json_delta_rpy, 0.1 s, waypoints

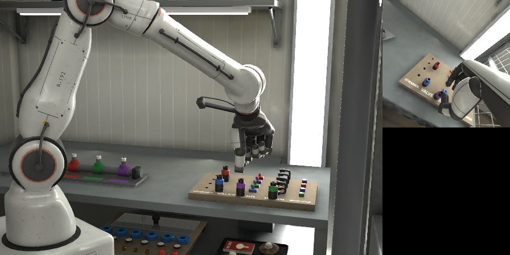R 600 -131 88, -1 1 -100, 87 50 0, 12, tips 24 43 154, 25 90 156, 9 62 106, -14 57 94, -31 55 84. Base. Camera -445 -993 472, 69 70 -19, 71 -70 1

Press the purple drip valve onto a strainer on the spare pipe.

{"arm": {"position": {"x": -0.5, "y": -0.1, "z": -23.8}, "rotation": {"roll": -0.1, "pitch": -0.4, "yaw": 0.2}, "grip": 0.08, "thumb": {"thumb_x": 0.1, "thumb_y": 0.1, "thumb_z": 0.0}, "index": {"index_x": -0.7, "index_y": -0.4, "index_z": -0.2}, "middle": {"middle_x": 0.6, "middle_y": 0.3, "middle_z": -0.9}, "ring": {"ring_x": -0.1, "ring_y": 0.1, "ring_z": -0.3}, "little": {"little_x": 0.7, "little_y": 0.9, "little_z": -0.7}}, "base": {"forward": -0.1, "left": 0.0, "turn_left": 0.0}}
